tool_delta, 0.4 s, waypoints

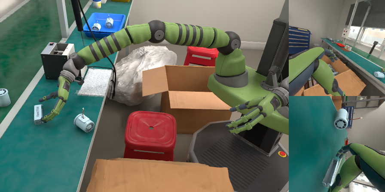R -390 718 843, -76 55 -34, 41 -1 -91, 118, tips 15 -25 142, 23 107 144, 6 108 144. L 315 568 653, -76 63 14, 34 22 91, 118, tips 15 27 141, 23 -110 144, 6 -110 144. Camera 749, 3 60 80, 100 -4 0

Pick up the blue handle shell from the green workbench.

R505500521500499500498t500501501i500500500m500499500 L500500500500500500500
